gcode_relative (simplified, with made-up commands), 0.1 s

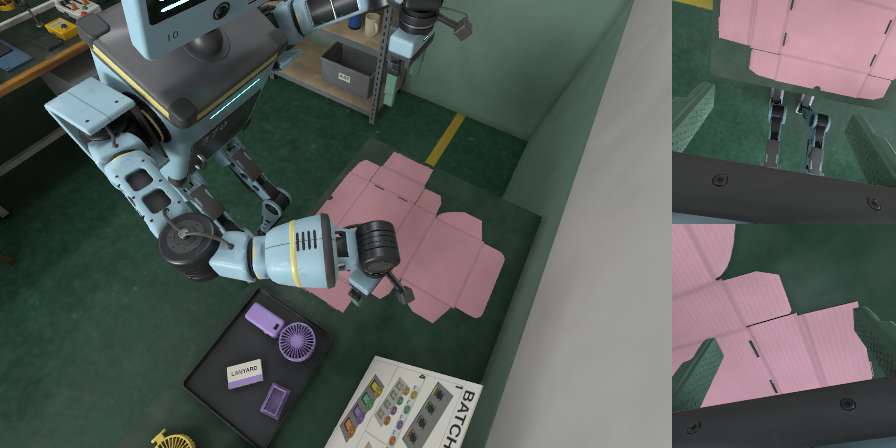R 660 -146 892, 3 12 -99, -11 -99 -12, 110. L 515 174 1148, 0 0 -100, 0 -100 0, 110. Base. Camera 723 -425 1596, -26 44 -86, 84 55 2

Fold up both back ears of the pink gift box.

T1 G91 G1 X-0.3 Y-3.9 Z0.0 A-1.2 B0.3 C1.5 S110.0
